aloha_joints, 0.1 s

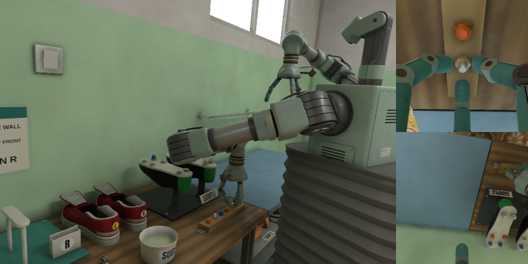R joints 116 21 -75 105 -110 135 131, 379 -59 444, 0 0 -100, 0 100 0, 142, tips 0 -82 147, 71 41 147, -71 41 147. L joints 60 47 -83 128 -151 110 96, 355 197 50, -1 0 -100, 62 79 0, 25, tips 0 21 147, 17 -10 146, -18 -10 147. Torso joints 366. Base. Camera -408 834 483, 84 -51 -17, -50 -86 6
[1.047, 0.826, -1.447, 2.241, -2.633, 1.926, 1.674, 0.18, 0.000, 0.021, 0.147, 0.017, -0.010, 0.146, -0.018, -0.010, 0.147, 2.022, 0.373, -1.302, 1.825, -1.912, 2.353, 2.281, 1.00, 0.000, -0.082, 0.147, 0.071, 0.041, 0.147, -0.071, 0.041, 0.147, 0.366, 0.000, 0.000, 0.000]

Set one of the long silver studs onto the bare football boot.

[1.016, 0.821, -1.456, 2.218, -2.656, 1.896, 1.675, 0.18, 0.000, 0.021, 0.147, 0.017, -0.010, 0.146, -0.018, -0.010, 0.147, 2.022, 0.374, -1.302, 1.825, -1.912, 2.353, 2.281, 1.00, 0.000, -0.082, 0.147, 0.071, 0.041, 0.147, -0.071, 0.041, 0.147, 0.366, 0.000, 0.000, 0.000]
